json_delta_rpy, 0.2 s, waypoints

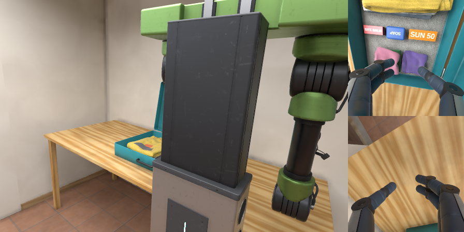R 485 -247 208, 9 0 -100, -94 34 -8, 38, tips 0 -28 146, 12 27 147, -12 27 147. L 586 430 255, -10 0 -99, 99 0 -10, 46, tips 0 32 145, 12 -31 147, -12 -31 146. Base. Camera -574 -208 636, 81 54 -23, 57 -82 6

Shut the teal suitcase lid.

{"right": {"position": {"x": 0.0, "y": -0.1, "z": -0.1}, "thumb": {"thumb_x": 0.0, "thumb_y": -0.1, "thumb_z": 0.0}, "index": {"index_x": 0.0, "index_y": 0.1, "index_z": -0.1}, "middle": {"middle_x": 0.0, "middle_y": 0.1, "middle_z": -0.1}}, "left": {"position": {"x": 12.3, "y": 26.4, "z": 60.9}, "rotation": {"roll": -0.2, "pitch": -5.0, "yaw": 0.0}, "thumb": {"thumb_x": 0.0, "thumb_y": -1.0, "thumb_z": 0.0}, "index": {"index_x": 0.0, "index_y": 0.1, "index_z": 0.3}, "middle": {"middle_x": 0.0, "middle_y": 0.1, "middle_z": 0.1}}, "base": {"forward": -0.1, "left": 0.0, "turn_left": 0.0}}
